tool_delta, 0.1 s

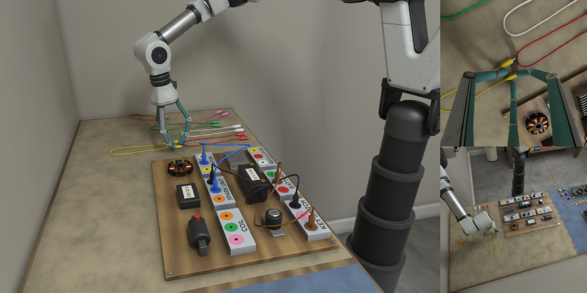R -144 467 970, 15 99 4, 72 -8 -69, 26, tips 0 -22 199, 12 6 197, -20 11 200. Base. Camera 474, 0 44 90, 100 0 0

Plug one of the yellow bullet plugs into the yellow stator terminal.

R502500506500500500502t500500500i503503502m500500500 B500500500
